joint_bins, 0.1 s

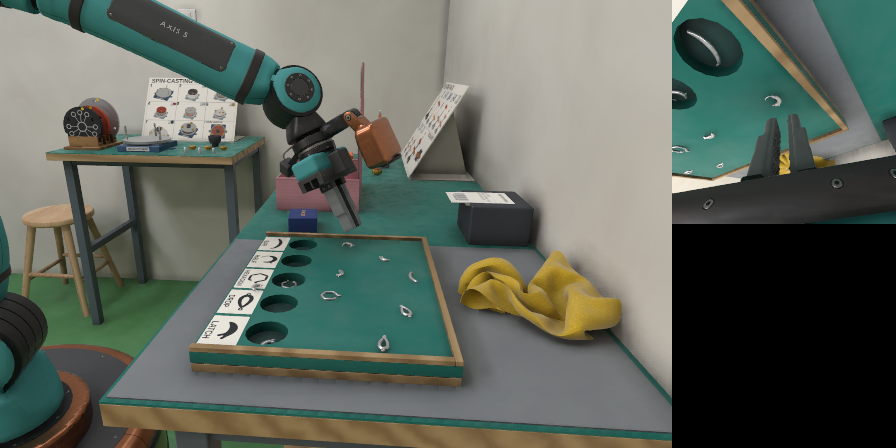R joints -34 -3 119 -28 44 57, 610 280 65, 50 -6 -86, 11 99 0, 10. Camera 870 -389 303, -37 87 -32, 92 40 1

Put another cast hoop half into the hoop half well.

129 129 129 128 125 131 23
